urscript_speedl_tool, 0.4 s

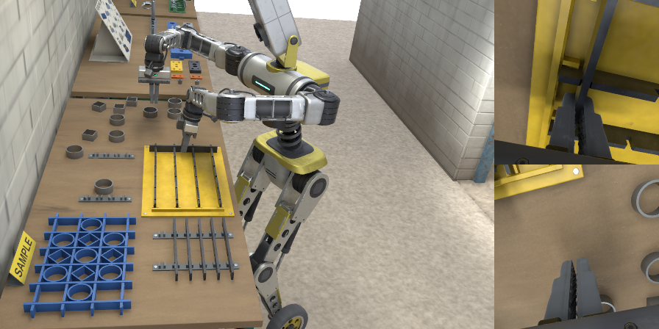R -260 823 1810, 0 100 0, -99 0 -14, 4. L -135 947 1689, -18 98 -3, 14 0 -99, 6. Base. Camera 975, 5 51 86, 100 -10 0

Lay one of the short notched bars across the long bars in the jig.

speedl(in_tool([0.000, 0.000, 0.000, 0.00, 0.00, 0.00]), a=5) # right
rq_move(239) # right
speedl(in_tool([0.000, 0.000, 0.009, 0.00, 0.00, 0.00]), a=5) # left
rq_move(255) # left
set_base([0.000, 0.000, 0.000])
